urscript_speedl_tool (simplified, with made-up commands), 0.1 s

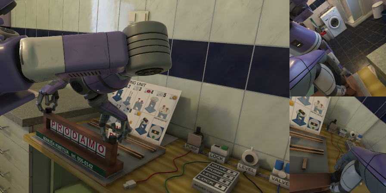R -76 307 718, 0 100 -1, 94 1 34, 35, tips 15 22 125, 24 71 125, 6 72 126, -10 40 64. L -397 307 964, 0 100 1, 62 -1 79, 33, tips 16 -22 124, 23 -70 125, 7 -71 125, -11 -42 60. Base. Camera 446, 2 21 98, 99 -11 0

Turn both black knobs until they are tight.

right: speedl(in_tool([0.000, 0.000, 0.000, -0.05, -0.07, -2.06]), a=5)
right: rq_move(162)
right: set_thumb([0.000, 0.000, 0.000])
right: set_index([0.000, 0.000, 0.000])
right: set_middle([0.000, 0.000, 0.000])
right: set_ring([0.000, 0.000, 0.000])
left: speedl(in_tool([0.000, -0.009, -0.003, -0.02, 0.02, -2.09]), a=5)
left: rq_move(163)
left: set_thumb([0.000, 0.000, 0.000])
left: set_index([0.000, 0.000, 0.000])
left: set_middle([0.000, 0.000, 0.000])
left: set_ring([0.000, 0.001, 0.017])
set_base([0.000, 0.000, 0.00])
